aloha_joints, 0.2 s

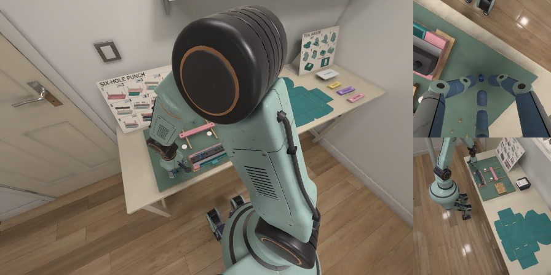R joints -30 21 123 -10 28 -51, 324 202 842, 0 0 -100, 1 100 0, 22, tips 0 -19 146, 17 9 147, -17 10 147. Torso joints 233. Base. Head -26 56. Camera 39 179 1469, 51 -25 -83, -44 -90 0
[-0.521, 0.373, 2.146, -0.172, 0.481, -0.896, 0.16, 0.000, -0.019, 0.146, 0.017, 0.009, 0.147, -0.017, 0.010, 0.147, 0.233, 0.000, 0.000, 0.000, -0.453, 0.974]

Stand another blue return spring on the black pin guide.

[-0.517, 0.391, 2.143, -0.176, 0.465, -0.894, 0.16, 0.000, -0.019, 0.146, 0.017, 0.009, 0.147, -0.017, 0.009, 0.147, 0.233, 0.000, 0.000, 0.000, -0.453, 0.974]
